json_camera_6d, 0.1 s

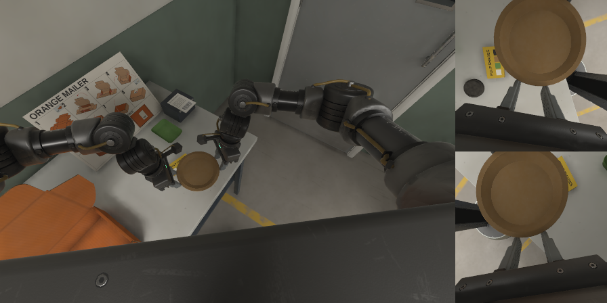R -27 37 732, -23 57 79, -39 -80 46, 39. L -182 95 699, 23 40 89, 40 79 -46, 40. Base. Head -7 60. Camera 791, 0 -50 -87
{"right": {"position": [-0.027, 0.037, 0.732], "rotation": [-0.891, 0.205, -0.405, -0.392, -0.799, 0.457], "gripper": 0.039}, "left": {"position": [-0.182, 0.095, 0.699], "rotation": [0.887, -0.461, -0.022, 0.401, 0.794, -0.457], "gripper": 0.040}, "base": [0.000, 0.000, 0.000], "head": [-0.120, 1.050]}

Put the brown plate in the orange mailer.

{"right": {"position": [-0.030, 0.038, 0.731], "rotation": [-0.886, 0.205, -0.416, -0.398, -0.797, 0.454], "gripper": 0.039}, "left": {"position": [-0.179, 0.093, 0.698], "rotation": [0.886, -0.462, -0.034, 0.397, 0.796, -0.458], "gripper": 0.040}, "base": [-0.005, 0.000, 0.003], "head": [-0.122, 1.048]}
